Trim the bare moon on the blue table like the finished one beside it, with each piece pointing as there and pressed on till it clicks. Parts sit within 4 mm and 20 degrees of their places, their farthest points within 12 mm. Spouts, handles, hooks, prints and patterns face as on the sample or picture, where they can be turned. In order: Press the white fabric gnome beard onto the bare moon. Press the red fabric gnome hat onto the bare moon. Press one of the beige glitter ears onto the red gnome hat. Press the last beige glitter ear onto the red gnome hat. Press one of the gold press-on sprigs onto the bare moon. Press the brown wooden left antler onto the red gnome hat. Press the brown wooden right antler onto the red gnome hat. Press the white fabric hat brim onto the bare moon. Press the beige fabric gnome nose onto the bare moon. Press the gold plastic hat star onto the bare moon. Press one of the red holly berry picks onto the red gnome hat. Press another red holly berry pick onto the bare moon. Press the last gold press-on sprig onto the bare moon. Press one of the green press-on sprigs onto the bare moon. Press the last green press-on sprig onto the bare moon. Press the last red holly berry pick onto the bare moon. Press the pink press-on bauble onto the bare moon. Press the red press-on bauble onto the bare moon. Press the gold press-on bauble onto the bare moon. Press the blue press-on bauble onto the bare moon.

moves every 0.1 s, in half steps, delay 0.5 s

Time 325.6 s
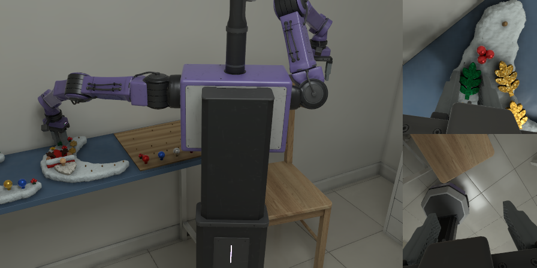C526 R622648679500600500600500498094e578563614 L355723673505599514594500467029e402632608

hold
L500512500
L500504500
L500502500
L500502500498500498510
L500502500500500498509
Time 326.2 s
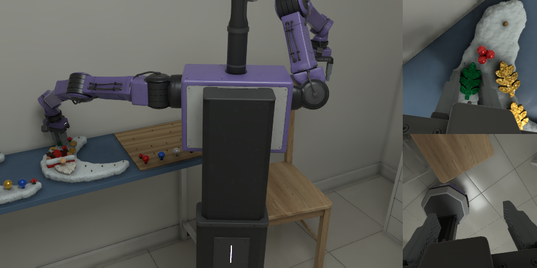C526 R622649678500600500600500498094e578563614 L355723673505599515594500467029e402633609

hold
hold
L502494500
L500476500
L508456501500504500500
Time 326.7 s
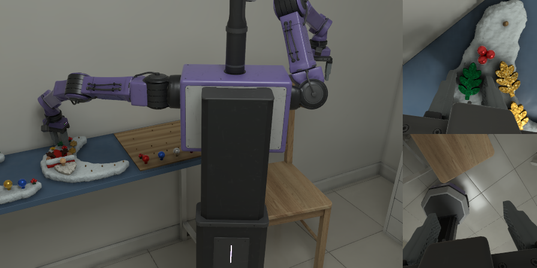C526 R622648679500600500600500498094e578563614 L355723673505599514594499467038e402633608

L545446507500518500500
L593450514500536500500
L634462521502556500500
L654476524502570498500
L664486523503582496500
L666492524503590496500
